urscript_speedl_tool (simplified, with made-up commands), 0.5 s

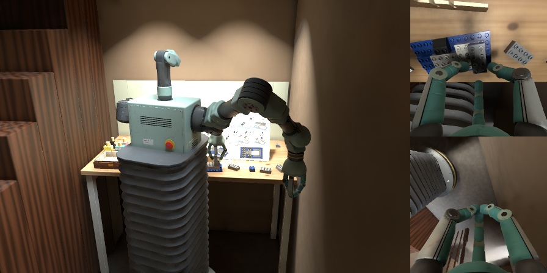R 336 642 1095, 0 100 0, 53 0 -85, 0, tips 0 -5 146, 5 6 147, -8 6 147. L 57 738 1653, 0 100 0, 92 0 39, 39, tips 0 28 147, 24 -14 147, -23 -13 147. Base. Camera 810, 0 34 94, 100 1 0

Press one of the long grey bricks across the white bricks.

right: speedl(in_tool([0.000, 0.000, 0.000, 0.00, 0.00, 0.00]), a=5)
right: rq_move(255)
right: set_thumb([0.000, 0.000, 0.000])
right: set_index([0.000, 0.000, 0.000])
right: set_middle([0.000, 0.000, 0.000])
left: speedl(in_tool([0.005, 0.003, 0.001, 0.00, 0.00, 0.00]), a=5)
left: rq_move(202)
left: set_thumb([0.000, -0.010, 0.000])
left: set_index([-0.010, 0.006, 0.000])
left: set_middle([0.006, 0.002, 0.001])
set_base([0.000, 0.000, 0.000])
